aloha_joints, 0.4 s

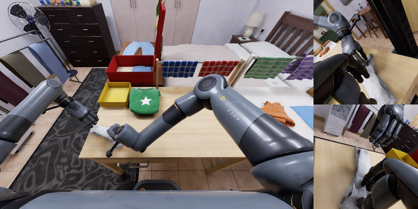R joints 86 12 -113 103 18 -46 104, 371 227 808, 2 9 -100, 67 74 8, 23, tips 17 27 123, 25 67 124, 6 67 124, -14 67 121. L joints 12 64 -8 93 108 -103 -96, 435 385 871, -4 -9 -99, 38 92 -10, 45, tips 17 -16 123, 26 -78 125, 6 -78 124, -15 -78 121. Torso joints 649. Base. Head 0 50. Camera 127 0 1400, 64 0 -77, 0 -100 0
[0.211, 1.123, -0.137, 1.621, 1.888, -1.793, -1.669, 0.47, 0.017, -0.016, 0.123, 0.026, -0.078, 0.125, 0.006, -0.078, 0.124, -0.015, -0.078, 0.121, 1.500, 0.211, -1.973, 1.797, 0.315, -0.811, 1.819, 0.24, 0.017, 0.027, 0.123, 0.025, 0.067, 0.124, 0.006, 0.067, 0.124, -0.014, 0.067, 0.121, 0.649, 0.000, 0.000, 0.000, -0.001, 0.872]

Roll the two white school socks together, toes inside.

[0.212, 1.123, -0.137, 1.622, 1.888, -1.793, -1.668, 0.47, 0.017, -0.016, 0.123, 0.026, -0.078, 0.125, 0.006, -0.078, 0.124, -0.015, -0.078, 0.121, 1.433, 0.239, -1.973, 1.805, 0.139, -0.844, 1.876, 0.30, 0.017, 0.024, 0.123, 0.025, 0.069, 0.124, 0.006, 0.069, 0.124, -0.014, 0.069, 0.121, 0.649, 0.000, 0.000, 0.000, 0.000, 0.872]
